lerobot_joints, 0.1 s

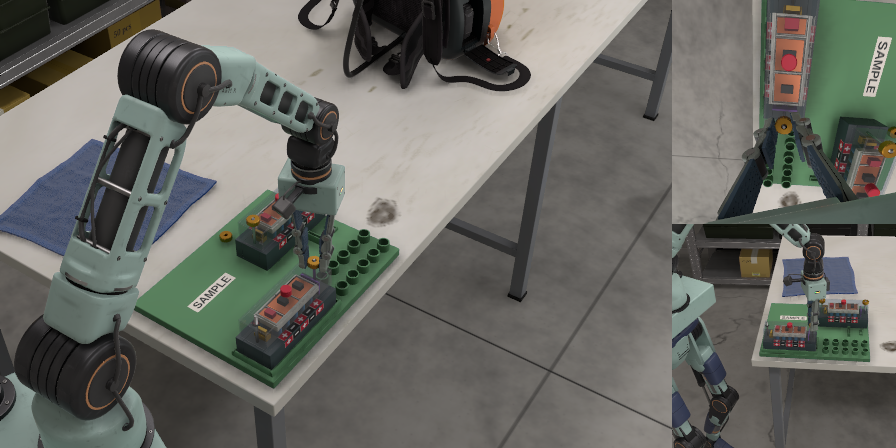R joints -24 32 0 101 -1 46 -18, 484 201 985, 0 -1 -100, -67 74 -1, 22. Torso joints 423. Base. Camera -101 -791 2066, 40 64 -66, 84 -54 0
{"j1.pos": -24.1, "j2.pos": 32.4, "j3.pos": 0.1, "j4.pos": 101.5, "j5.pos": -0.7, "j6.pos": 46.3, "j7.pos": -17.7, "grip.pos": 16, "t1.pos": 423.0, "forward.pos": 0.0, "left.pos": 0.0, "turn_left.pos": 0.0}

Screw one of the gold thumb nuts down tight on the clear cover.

{"j1.pos": -23.8, "j2.pos": 32.2, "j3.pos": 0.2, "j4.pos": 102.0, "j5.pos": -0.3, "j6.pos": 45.7, "j7.pos": -17.6, "grip.pos": 23, "t1.pos": 423.0, "forward.pos": 0.2, "left.pos": 0.1, "turn_left.pos": 0.0}
